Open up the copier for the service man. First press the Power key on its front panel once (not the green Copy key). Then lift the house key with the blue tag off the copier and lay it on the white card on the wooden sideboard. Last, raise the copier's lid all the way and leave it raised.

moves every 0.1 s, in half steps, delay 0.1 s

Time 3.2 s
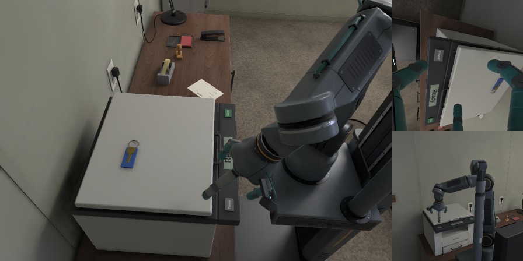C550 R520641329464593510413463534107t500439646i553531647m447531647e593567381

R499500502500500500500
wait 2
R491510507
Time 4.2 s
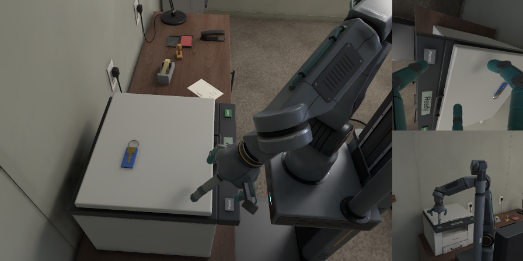C550 R512652332464593510413463534107t500439646i553531647m447531647e588567377

R485540509
R494532504
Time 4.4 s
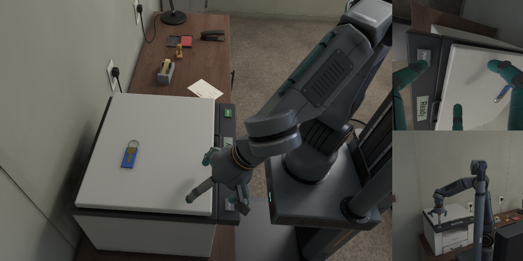C550 R511656333464593510413463533107t500439646i553531647m447531647e587567376

R499526502
R499518502
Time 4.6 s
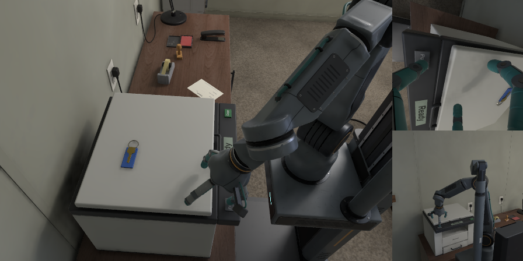C550 R510658333464593510413463534107t500439646i553531647m447531647e586568375

hold
hold
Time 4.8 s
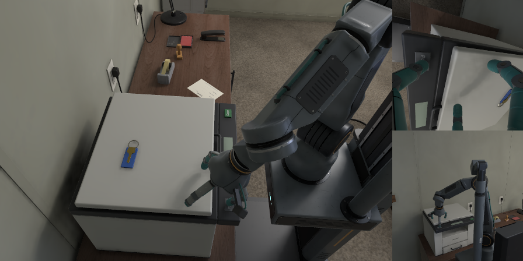C550 R511658333464593510413463533106t500440646i553531647m447531647e586568375

Rt500498501
Rt500497501
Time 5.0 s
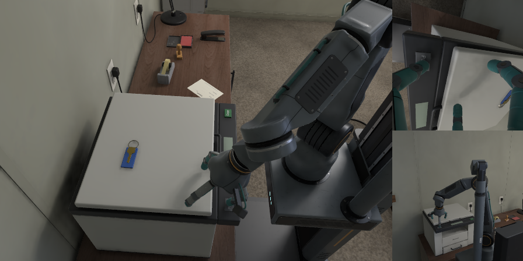C550 R511659333465593509413464534106t500440646i553531647m447531647e585568375

hold
R497504503t500504500i495497500m505497500
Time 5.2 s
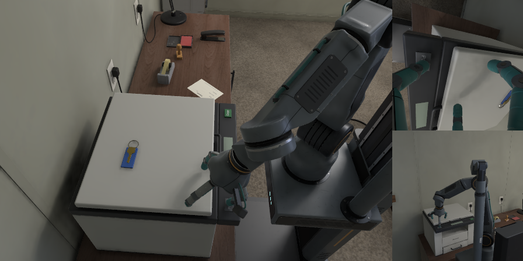C550 R511659333465593509413464534106t500440647i553531647m447531647e585568375

R493492506t500511500i490494500m510494500
R485476509i490494500m510494500
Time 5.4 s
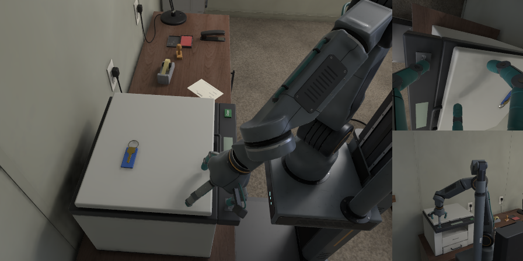C550 R511659333466593509413464534101t500441647i551530647m449530647e585568375

R475454513499506502500t500508500i490494500m510494500
R463440519496514500500t500504500i490494496m510494496
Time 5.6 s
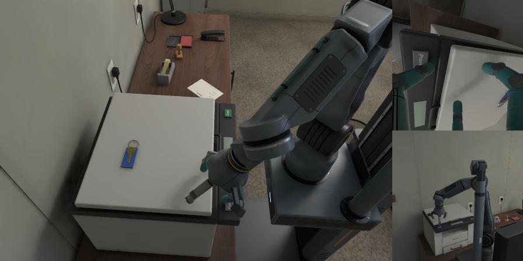C550 R509657334465593510413464534085t500450647i544526647m456526647e585568375

R446444525493528497500t500503500i490494493m510494493
R432458532487542494500t500509495
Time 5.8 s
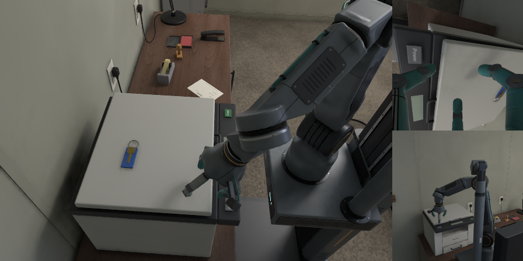C550 R507652335465593510415464538074t500452647i538522645m462522645e586568376

R418476539484558491500t500512490i495497494m505497494
R410488542481568489500t500510490i496498494m504498494
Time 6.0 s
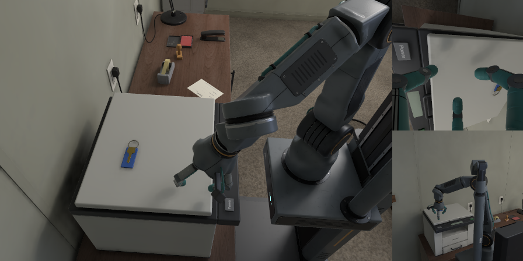C550 R500649338469595511421468552060t500460642i532519639m468519639e581568375

R404496546479574489500t500504494
R402498545478576490500t500502497
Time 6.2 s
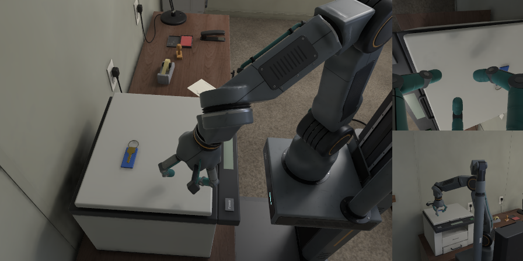C550 R494648340473596511429473564054t500465637i530517636m470517636e578569374

R401500547476576490500
R403500548476576490500t500501502i497498499m503498499
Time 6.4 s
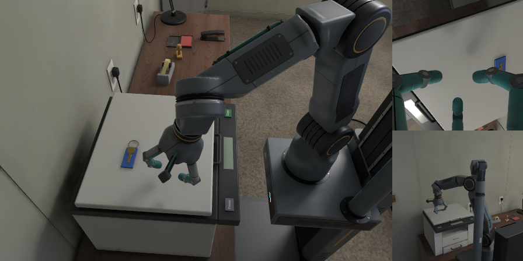C550 R485648344480597510447481582052t500466635i529517635m471517635e567572372

R403500548477576488500t500502503i494496498m506496498
R406500547479576489500t500500499i501500500m499500500
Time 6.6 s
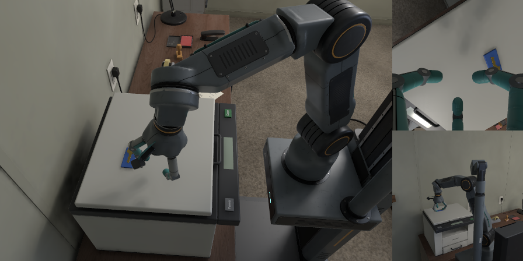C550 R479649347484598508460486591050t500466637i528516634m472516634e563573371

R412500543481570489500i502501501m498501501
R422502540482562492500
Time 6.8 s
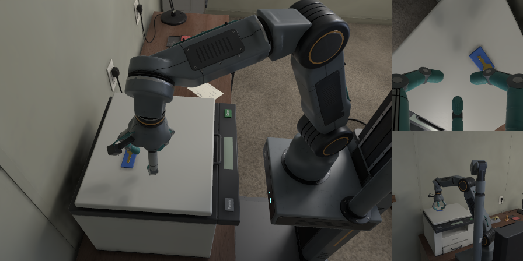C550 R472649350489599505479493598047t500467636i527515634m473515634e555577372

R438500532485550494500t500500499
R455500524489536495500
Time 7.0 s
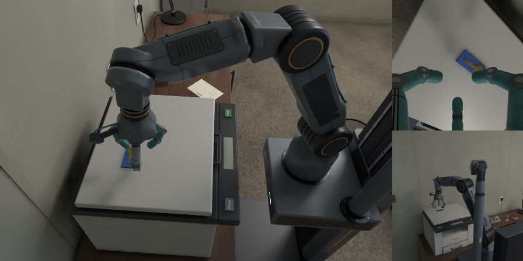C550 R466649353492600502496498600051t500466635i529516635m471516635e548580372

R474498515493522497500
hold
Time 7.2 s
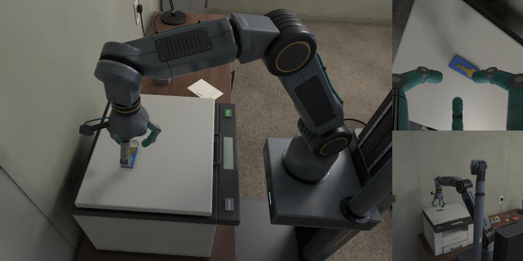C550 R462649355493600499506501600051t500466635i529516635m471516635e544583373

hold
hold
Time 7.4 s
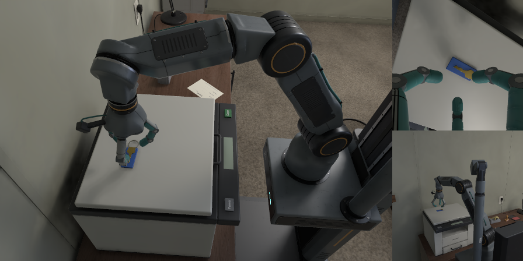C550 R461649356494600499509502600051t500466635i529516635m471516635e542584374

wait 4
R502496501
hold
hold
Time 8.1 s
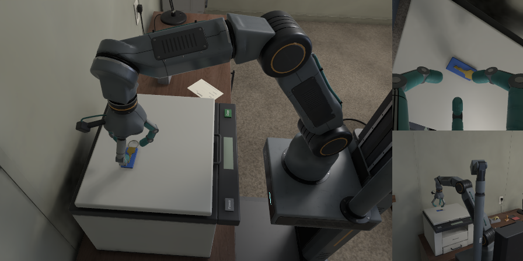C550 R461649356494600498509502600051t500466635i529516635m471516635e542584374

hold
R497512501501500498500
R494526499502500494500
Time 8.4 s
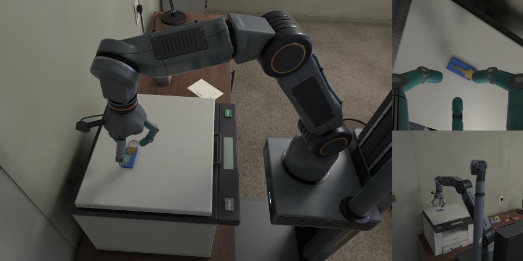C550 R461649355494600499509502600051t500466635i529516635m471516635e542584374

R488544497502500490500
R486556496503500488500
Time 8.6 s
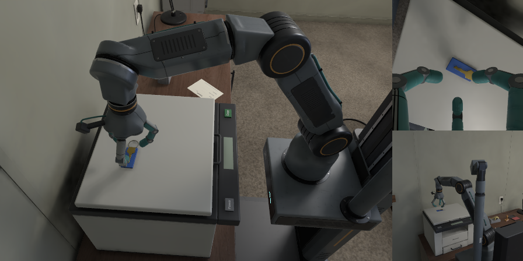C550 R461650355494600499509502600051t500466635i529516635m471516635e541585373

R488556497
R494548498
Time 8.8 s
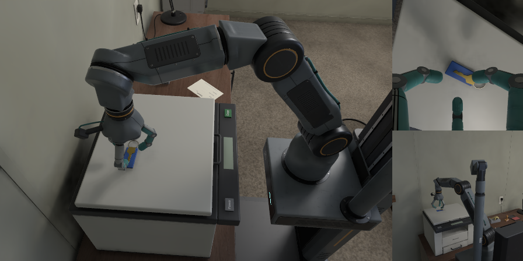C550 R459656355499600500509500600051t500466635i529516635m471516635e536589372

R500536500
R502526501
